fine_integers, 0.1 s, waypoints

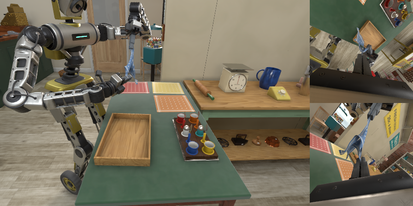R 428 -15 250, 12 99 11, 51 -15 85, 2. L 372 96 384, 13 -44 -89, 77 -51 37, 2. Base. Camera 909 -700 543, -38 80 -46, 89 45 4
42795,-1502,25031,-6341,-18024,-20765,171,37193,9568,38401,23837,11936,-1110,171,0,0,0

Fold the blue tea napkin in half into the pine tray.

42931,-2217,24767,-6243,-18073,-20643,0,37083,9672,38161,23716,11647,-1070,0,18,10,2
